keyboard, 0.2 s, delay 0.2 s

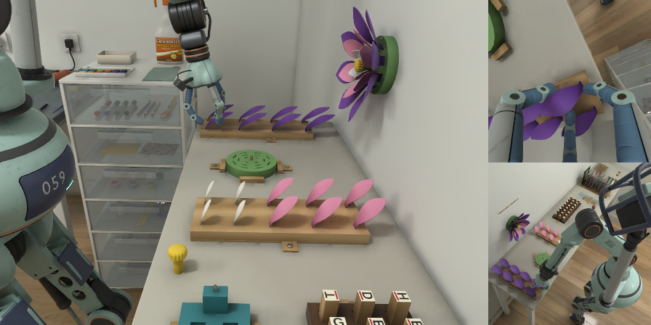R -73 312 901, 22 98 0, -50 11 86, 51, tips 0 -34 147, 29 16 146, -30 18 146. Base. Camera 365, 1 44 90, 100 -3 0

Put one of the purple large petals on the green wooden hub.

> r3 x2
